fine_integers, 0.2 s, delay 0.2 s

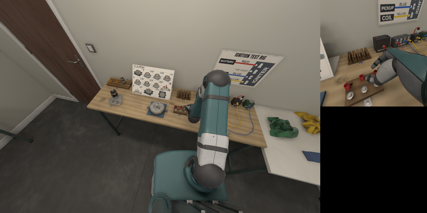R 583 -50 90, 56 43 -70, 60 -80 0, 15, tips 15 25 124, 15 67 126, 6 43 74. Base. Head 1 54. Camera 13 174 876, 59 1 -81, 2 -100 0
58344,-5032,9011,-25522,-8579,-10617,1498,1485,2544,12437,1510,6745,12579,619,4338,7422,0,0,0,170,9425

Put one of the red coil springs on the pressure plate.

58938,-4504,8184,-25440,-8744,-10561,1450,1537,2529,12360,1482,6791,12583,613,4332,7427,-14,0,1,148,9413
